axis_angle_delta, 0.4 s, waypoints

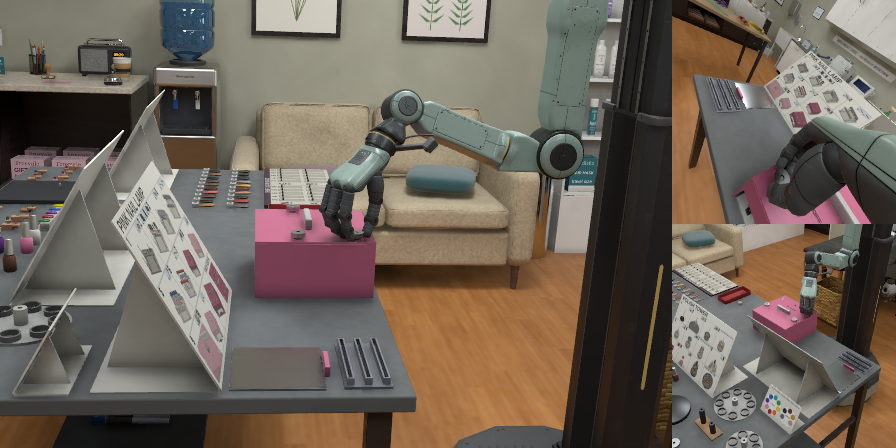R 506 104 136, 0 1 -100, 83 56 0, 25, tips 24 33 149, 27 77 150, 5 77 150, -16 77 145. Base. Camera 698 1607 577, -10 -96 -27, -100 9 4

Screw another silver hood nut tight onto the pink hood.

position: 0.0 -0.1 -0.4; rotation: 0.01 -0.01 -1.00 14.0; gripper: 0.5; thumb: -0.1 2.6 -0.8; index: 0.0 -1.3 -0.4; middle: 0.0 -0.7 -0.3; ring: 0.0 -0.4 0.0
base: 0.0 0.0 0.0
